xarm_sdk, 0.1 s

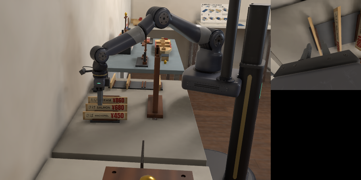R 444 520 103, 0 0 -100, 44 -90 0, 34. Base. Camera -253 1674 635, 39 -86 -33, -91 -42 2
arm.set_servo_cartesian([444.2, 520.2, 103.0, -179.9, 0.1, 26.0])
arm.set_gripper_position(262)
base.move(0.0, 0.0, 0.0)

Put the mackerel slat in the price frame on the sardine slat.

arm.set_servo_cartesian([443.5, 519.8, 69.6, -180.0, 0.2, 26.0])
base.move(-0.1, -0.1, 0.0)
